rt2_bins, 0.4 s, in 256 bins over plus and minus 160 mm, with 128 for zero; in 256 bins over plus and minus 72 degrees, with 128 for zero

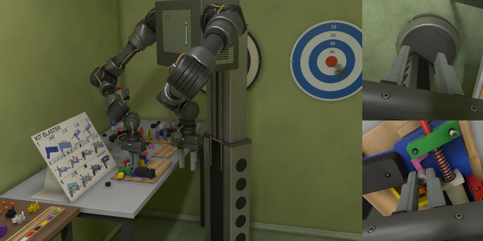R 256 -197 46, 0 0 -100, 46 -89 0, 12. L 249 250 181, 0 0 -100, 42 -91 0, 37. Base. Camera 992 1447 716, -50 -83 -25, -85 52 -3

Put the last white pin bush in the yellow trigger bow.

0 128 129 132 128 128 128 192 128 128 128 128 128 128 168 128 128 128
